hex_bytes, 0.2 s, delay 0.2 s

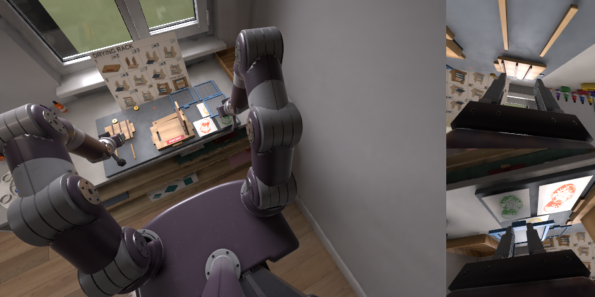R 3 677 560, -25 82 51, -90 0 -44, 27. L -495 690 413, -31 69 65, -90 1 -43, 59. Base. Camera 781, 0 89 47, 100 0 0

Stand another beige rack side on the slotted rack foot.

800800800800800800FF77F981A92B7F781E8065EE800800800
